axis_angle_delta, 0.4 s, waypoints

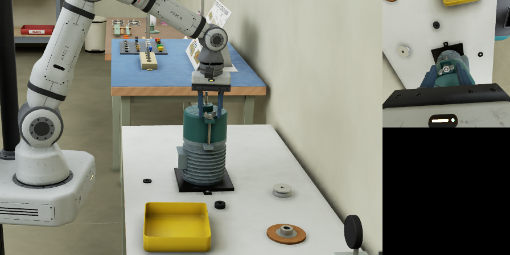R 513 169 971, 0 1 -100, -100 -5 0, 43. Base. Camera 558 -1609 1531, -5 95 -32, 100 6 3

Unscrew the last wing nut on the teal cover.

position: -0.1 0.0 0.0; rotation: 0.00 0.00 -1.00 51.1
base: 0.0 0.0 0.0
